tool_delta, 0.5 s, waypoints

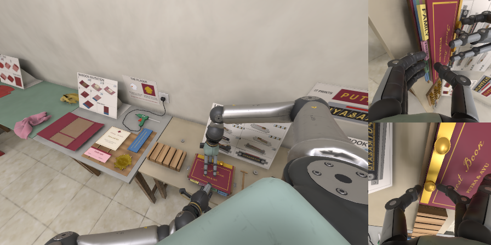R 138 673 367, 0 100 0, -5 0 -100, 30, tips 0 -25 145, 23 103 129, 0 23 147, -23 98 133. L 117 689 204, 49 58 65, 36 -81 46, 16, tips 0 18 144, 23 -16 147, 0 -16 147, -23 -16 146. Base. Head -26 46. Camera 756, 0 72 69, 100 0 0

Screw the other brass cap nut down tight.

R500500504495500479501t500500500i500500500m500500500r500505496 L501501502500500500501t500501500i500506498m500499500r500500500 B499500500 E501500
